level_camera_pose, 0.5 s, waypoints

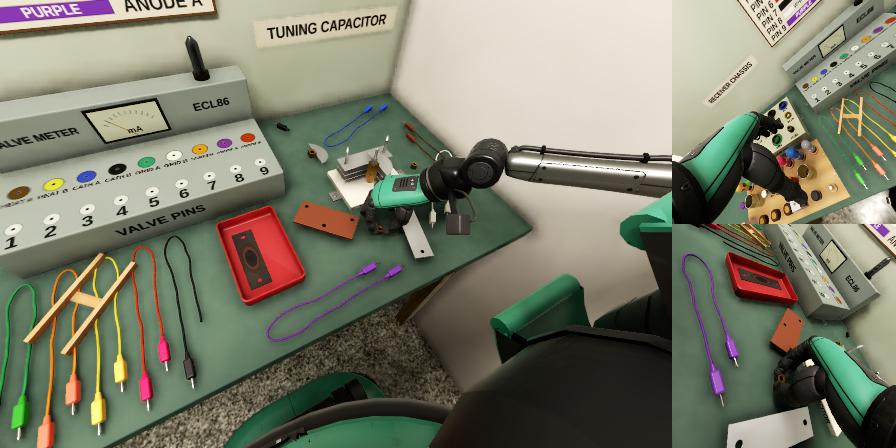R 120 446 312, 0 100 0, -95 0 32, 7, tips 15 35 124, 23 56 126, 6 58 125, -10 41 59, -21 40 53. L -454 190 -25, 0 100 0, 46 0 -89, 96, tips 15 12 123, 21 -106 124, 4 -106 125, -13 -107 122, -28 -104 102. Base. Head -28 47. Camera 1261, 6 81 58, 100 -7 0
R530611328500600500405500532007t500500500i500500500m500500500r500500500l500500500 L386548244500600500546500411096t500500500i500500500m500500500r500500500l500500500 B500500500 E500500

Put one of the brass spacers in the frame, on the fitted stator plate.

R530608328500600500405500531000t501506498i499497499m500497499r499501499l501500500
